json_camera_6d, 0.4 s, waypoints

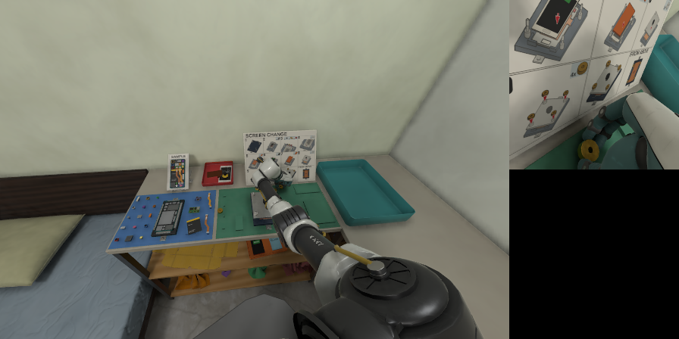R 143 93 930, -1 75 66, 82 -37 44, 18, tips 15 30 124, 24 64 126, 6 63 125, -10 40 59, -21 40 53. Base. Head -32 40. Camera 695, 1 -76 -66
{"arm": {"position": [0.143, 0.093, 0.930], "rotation": [-0.576, -0.540, 0.614, 0.817, -0.375, 0.438], "gripper": 0.018, "thumb": [0.015, 0.030, 0.124], "index": [0.024, 0.064, 0.126], "middle": [0.006, 0.063, 0.125], "ring": [-0.010, 0.040, 0.059], "little": [-0.021, 0.040, 0.053]}, "base": [0.000, 0.000, 0.000], "head": [-0.551, 0.698]}

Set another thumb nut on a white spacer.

{"arm": {"position": [0.123, 0.069, 0.896], "rotation": [-0.734, -0.450, 0.508, 0.679, -0.478, 0.557], "gripper": 0.003, "thumb": [0.016, 0.040, 0.122], "index": [0.023, 0.059, 0.124], "middle": [0.006, 0.059, 0.124], "ring": [-0.011, 0.042, 0.057], "little": [-0.021, 0.040, 0.053]}, "base": [0.000, 0.000, 0.000], "head": [-0.548, 0.698]}
